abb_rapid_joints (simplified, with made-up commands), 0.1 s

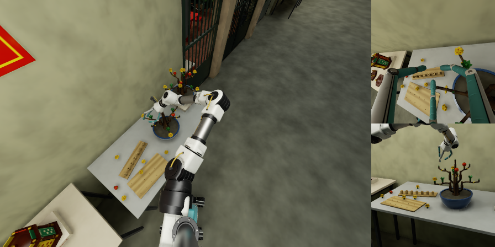R joints 55 123 -94 101 -16 34 -107, 351 -641 367, 67 20 -72, -57 -49 -66, 44, tips 0 -28 200, 25 14 200, -24 14 199. Torso joints 525. Base. Head -83 58. Camera -23 -83 1256, 6 -52 -85, -99 -12 0
MoveAbsJ [55.3,123.0,-94.4,100.8,-16.5,34.4,-107.2], v10, fine, tool0;
g_MoveTo 43.6;
Set_thumb [0.0,-28.2,199.5];
Set_index [24.7,14.3,199.8];
Set_middle [-24.0,13.9,199.3];
Set_torso [525.1];
Set_base [0.0,0.0,0.0];
Set_head [-83.4,57.8];

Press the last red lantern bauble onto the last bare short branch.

MoveAbsJ [51.8,119.7,-90.7,108.3,-27.5,25.8,-111.3], v400, fine, tool0;
g_MoveTo 43.7;
Set_thumb [0.0,-28.4,199.6];
Set_index [24.6,14.4,199.9];
Set_middle [-23.4,13.1,199.3];
Set_base [0.1,0.0,0.0];
Set_head [-83.3,57.8];
